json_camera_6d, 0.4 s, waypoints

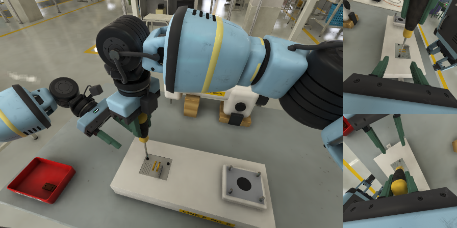R -74 33 406, 0 71 70, 53 -60 61, 29. L -145 68 490, 77 62 12, -41 63 -66, 59. Base. Head 6 45. Camera 530, 0 -71 -70
{"right": {"position": [-0.074, 0.033, 0.406], "rotation": [-0.851, -0.370, 0.374, 0.526, -0.596, 0.607], "gripper": 0.029}, "left": {"position": [-0.145, 0.068, 0.490], "rotation": [0.484, -0.464, -0.742, -0.407, 0.632, -0.660], "gripper": 0.059}, "base": [0.000, 0.000, 0.000], "head": [0.100, 0.778]}

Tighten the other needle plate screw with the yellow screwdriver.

{"right": {"position": [-0.075, 0.035, 0.408], "rotation": [-0.570, -0.582, 0.580, 0.821, -0.393, 0.413], "gripper": 0.000}, "left": {"position": [-0.144, 0.068, 0.489], "rotation": [0.484, -0.463, -0.742, -0.407, 0.632, -0.660], "gripper": 0.059}, "base": [0.000, 0.000, 0.000], "head": [0.101, 0.779]}
